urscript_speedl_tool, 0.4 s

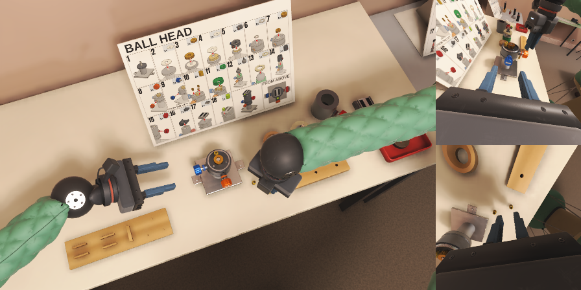R 126 886 251, 0 100 0, 80 0 -60, 23. L -120 843 260, 88 35 32, 35 0 -94, 45. Camera 950, 0 93 37, 100 0 0

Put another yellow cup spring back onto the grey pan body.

speedl(in_tool([0.004, 0.017, 0.048, 0.01, 0.00, 0.11]), a=5) # right
rq_move(201) # right
speedl(in_tool([0.000, -0.001, 0.001, 0.00, 0.00, 0.00]), a=5) # left
rq_move(150) # left
